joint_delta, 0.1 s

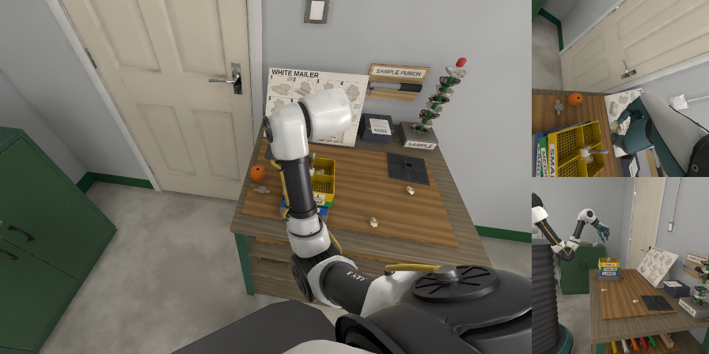R joints 25 4 130 -8 -107 -22, 461 -294 299, 18 -37 -91, 98 17 13, 9, tips 15 30 125, 15 64 125, 6 44 65, -10 42 58, -22 41 53. Torso joints 445. Base. Head -24 49. Camera 64 -35 694, 60 -27 -76, -41 -91 0

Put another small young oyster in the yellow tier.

R446455486449520469491t500508498i501492498m500500500r500500500l500500500
